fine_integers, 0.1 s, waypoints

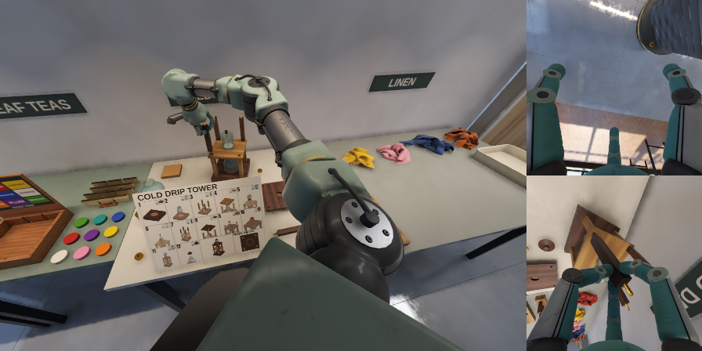R 658 -507 320, 23 -41 -88, 44 -76 47, 14, tips 0 -11 145, 15 8 145, -15 8 145. L 95 539 373, 0 0 -100, 0 -100 0, 142, tips 0 82 147, 71 -41 147, -71 -41 147. Base. Head -57 43. Camera 71 -69 696, 40 -61 -69, -84 -55 0
65803,-50665,31958,25698,6917,1682,1381,0,-1073,14455,1513,778,14526,-1515,765,14542,9493,53904,37312,-31413,5,52,14210,0,8200,14657,7107,-4107,14653,-7111,-4100,14653,0,0,0,-9905,7546

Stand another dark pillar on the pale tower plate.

65864,-50627,31081,25375,6826,1798,0,0,-1033,14449,-195,628,13718,265,618,13738,9493,53871,37333,-31420,7,50,14210,0,8202,14656,7109,-4108,14652,-7113,-4101,14652,37,10,1,-9769,7556
